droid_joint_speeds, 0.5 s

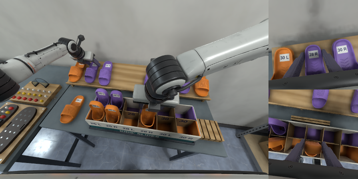R joints 111 23 -107 128 -95 77 -67, 363 -66 173, 28 -3 -96, -14 -99 -1, 60. L joints 78 31 -83 47 77 -50 10, 758 298 113, 56 -9 -82, -15 -99 0, 63. Torso joints 387. Base. Head 0 50. Camera 147 0 552, 64 0 -77, 0 -100 0

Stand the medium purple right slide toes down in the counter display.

[-0.04, -0.02, -0.06, 0.00, -0.08, -0.03, 0.04, 0.54, 0.00, 0.00, 0.00, 0.00, 0.00, 0.00, 0.00, 0.53, -0.002, 0.000, 0.000, 0.000, 0.00, 0.00]
